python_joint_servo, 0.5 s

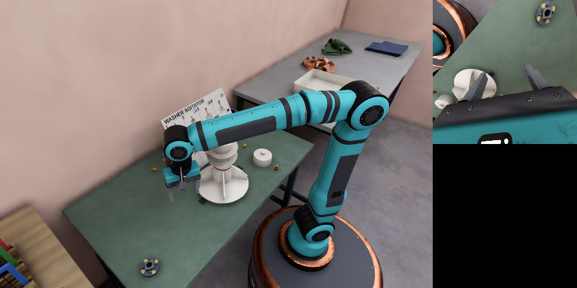R joints -44 -4 107 0 78 77, 452 380 221, 0 -1 -100, 54 84 -1, 80. Base. Camera 28 799 921, 44 -63 -64, -82 -57 0
arm.servo_j([-0.773, -0.078, 1.859, -0.006, 1.363, 1.348])
arm.gripper.move(0.080)
base.move(0.000, 0.000, 0.000)

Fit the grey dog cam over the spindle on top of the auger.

arm.servo_j([-0.912, 0.139, 1.807, 0.001, 1.193, 1.486])
